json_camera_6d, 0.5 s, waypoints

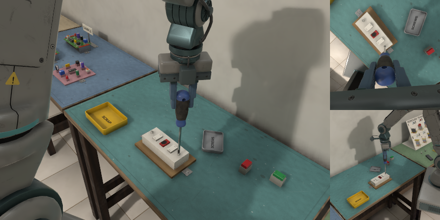R 41 -19 631, -1 79 62, 99 -7 11, 31. Base. Camera 589, 2 -79 -61
{"arm": {"position": [0.041, -0.019, 0.631], "rotation": [-0.131, -0.613, 0.779, 0.991, -0.071, 0.111], "gripper": 0.031}, "base": [0.000, 0.000, 0.000]}

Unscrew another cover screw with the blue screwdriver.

{"arm": {"position": [0.041, -0.015, 0.634], "rotation": [-0.166, -0.609, 0.775, 0.986, -0.093, 0.138], "gripper": 0.022}, "base": [0.000, 0.000, 0.000]}
